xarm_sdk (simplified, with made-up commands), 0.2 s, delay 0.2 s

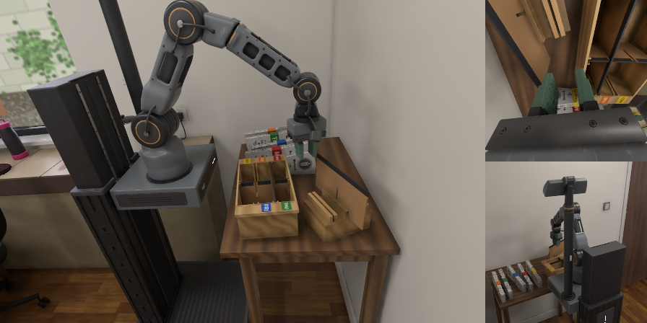R 508 -34 226, -2 0 -100, -95 -30 2, 28. Base. Camera 437 -743 606, -15 86 -49, 99 10 -12
arm.set_servo_cartesian([508.2, -34.1, 225.8, 179.0, 0.2, -72.6])
arm.set_gripper_position(256)
base.move(0.0, 0.0, 0.0)

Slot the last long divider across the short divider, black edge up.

arm.set_servo_cartesian([579.7, -60.5, 235.4, 179.2, 0.2, -66.7])
